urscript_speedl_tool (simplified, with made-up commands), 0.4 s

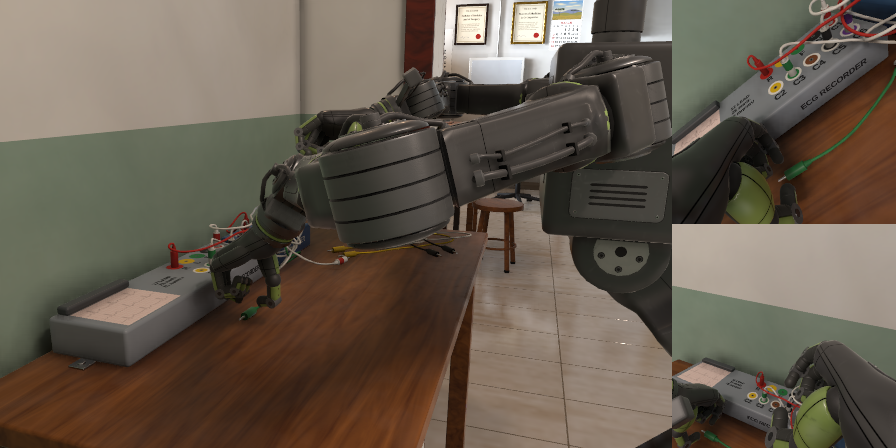R -33 120 923, -45 76 -47, -89 -39 24, 13, tips 17 28 106, 17 67 107, 6 44 74, -10 40 66, -21 39 60. L -125 312 781, 3 100 7, 92 0 -39, 13, tips 17 -27 107, 17 -67 108, 6 -43 74, -10 -40 66, -21 -39 59. Base. Camera 333, 0 23 97, 100 -1 0

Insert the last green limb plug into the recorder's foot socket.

right: speedl(in_tool([0.000, 0.000, 0.000, 0.00, 0.00, 0.00]), a=5)
right: rq_move(222)
right: set_thumb([0.000, 0.000, 0.000])
right: set_index([0.000, 0.000, 0.000])
right: set_middle([0.000, 0.000, 0.000])
right: set_ring([0.000, 0.000, 0.000])
right: set_little([0.000, 0.000, 0.000])
left: speedl(in_tool([-0.011, -0.021, 0.049, 0.00, 0.01, -0.06]), a=5)
left: rq_move(219)
left: set_thumb([0.000, 0.000, 0.000])
left: set_index([0.000, 0.000, 0.000])
left: set_middle([0.000, 0.000, 0.000])
left: set_ring([0.000, 0.000, 0.000])
left: set_little([0.000, 0.000, 0.000])
set_base([0.000, 0.000, 0.000])
